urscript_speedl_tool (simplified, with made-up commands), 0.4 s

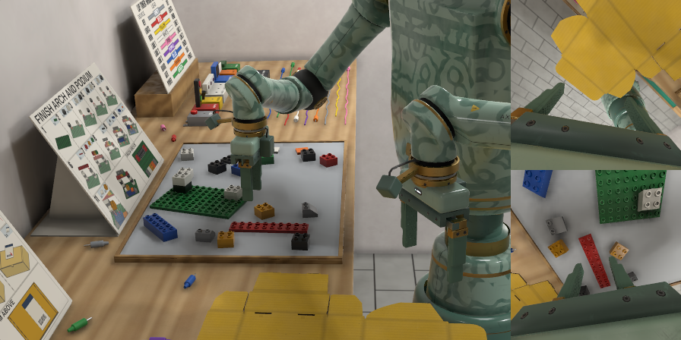R -43 642 1490, -2 100 -1, 29 1 96, 48. L 224 568 1040, 0 100 0, -35 0 94, 110. Base. Camera 736, -2 37 93, 100 6 0

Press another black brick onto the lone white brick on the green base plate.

right: speedl(in_tool([-0.195, -0.129, 0.010, 0.01, 0.00, -0.11]), a=5)
right: rq_move(145)
left: speedl(in_tool([0.000, 0.000, 0.000, 0.00, 0.00, 0.00]), a=5)
left: rq_move(0)
set_base([0.000, 0.000, 0.000])
